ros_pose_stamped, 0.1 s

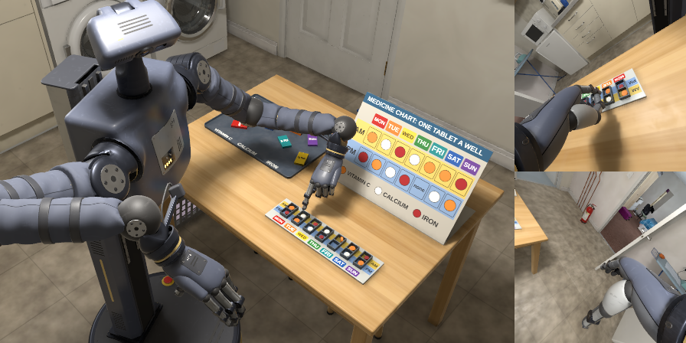R 384 -380 390, 0 0 -100, 100 0 0, 96, tips 15 -12 123, 21 106 124, 4 106 125, -13 107 122, -28 104 102. L 443 281 58, 0 -1 -100, 21 98 -1, 0, tips 32 -78 95, 29 -110 122, 5 -40 64, -10 -38 59, -22 -37 54. Base. Camera 661 -912 1236, -24 70 -67, 95 33 0
right_pose: {position: {x: 0.3835, y: -0.3797, z: 0.3895}, orientation: {x: -0.707, y: -0.707, z: 0.000, w: 0.001}}
right_gripper: {position: 0.0960}
right_thumb: {thumb_x: 0.0149, thumb_y: -0.0120, thumb_z: 0.1231}
right_index: {index_x: 0.0211, index_y: 0.1056, index_z: 0.1242}
right_middle: {middle_x: 0.0039, middle_y: 0.1063, middle_z: 0.1253}
right_ring: {ring_x: -0.0126, ring_y: 0.1067, ring_z: 0.1216}
right_little: {little_x: -0.0282, little_y: 0.1044, little_z: 0.1022}
left_pose: {position: {x: 0.4430, y: 0.2808, z: 0.0584}, orientation: {x: -0.106, y: -0.994, z: 0.006, w: 0.001}}
left_gripper: {position: 0.0000}
left_thumb: {thumb_x: 0.0323, thumb_y: -0.0779, thumb_z: 0.0945}
left_index: {index_x: 0.0290, index_y: -0.1097, index_z: 0.1216}
left_middle: {middle_x: 0.0054, middle_y: -0.0399, middle_z: 0.0643}
left_ring: {ring_x: -0.0096, ring_y: -0.0377, ring_z: 0.0589}
left_little: {little_x: -0.0220, little_y: -0.0373, little_z: 0.0543}
base: {forward: 0.0000, left: 0.0000, turn_left: 0.000}

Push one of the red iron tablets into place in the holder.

right_pose: {position: {x: 0.3826, y: -0.3793, z: 0.3900}, orientation: {x: -0.707, y: -0.707, z: 0.000, w: 0.001}}
left_pose: {position: {x: 0.4071, y: 0.2840, z: 0.0543}, orientation: {x: -0.106, y: -0.994, z: 0.006, w: 0.000}}
left_thumb: {thumb_x: 0.0322, thumb_y: -0.0780, thumb_z: 0.0944}
left_index: {index_x: 0.0294, index_y: -0.1092, index_z: 0.1214}
left_middle: {middle_x: 0.0055, middle_y: -0.0399, middle_z: 0.0642}
left_ring: {ring_x: -0.0096, ring_y: -0.0378, ring_z: 0.0589}
left_little: {little_x: -0.0219, little_y: -0.0375, little_z: 0.0547}
